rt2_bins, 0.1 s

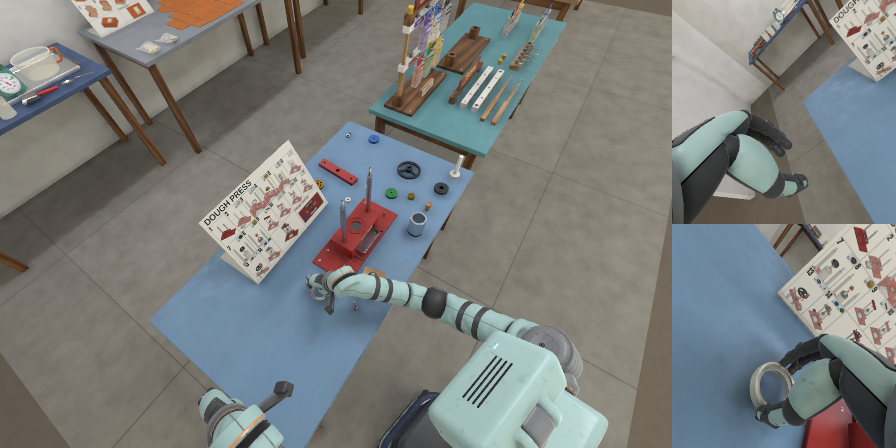R 681 -13 31, 0 0 -100, 98 21 0, 51, tips 13 9 105, 18 72 105, 3 73 105. L 499 310 382, 0 0 -100, -93 -37 0, 33, tips 12 -17 104, 17 -62 105, 4 -62 105. Base. Camera 325 179 1019, 43 -35 -83, -68 -73 -5

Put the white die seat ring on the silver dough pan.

0 126 118 141 128 128 128 140 128 128 128 128 128 128 128 128 128 128 128 128 128 128 128 150 128 128 128 128 128 128 128 128 128 128 128 128
